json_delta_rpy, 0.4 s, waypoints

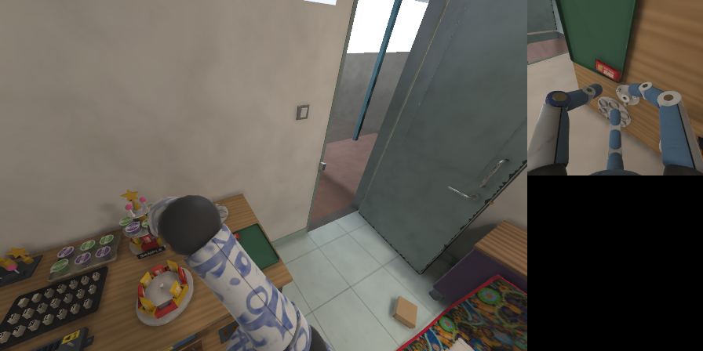R 564 69 128, 23 -51 -83, 44 82 -38, 44, tips 0 -30 147, 26 15 146, -26 15 146. Base. Camera 34 107 771, 72 -42 -56, -50 -87 1

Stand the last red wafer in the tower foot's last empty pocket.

{"arm": {"position": {"x": 35.5, "y": -69.8, "z": -38.7}, "rotation": {"roll": 0.6, "pitch": 20.8, "yaw": 23.9}, "thumb": {"thumb_x": 0.0, "thumb_y": -0.4, "thumb_z": -0.4}, "index": {"index_x": 0.1, "index_y": 0.1, "index_z": 0.0}, "middle": {"middle_x": -0.1, "middle_y": 0.1, "middle_z": 0.0}}, "base": {"forward": 0.1, "left": 0.0, "turn_left": 0.0}}
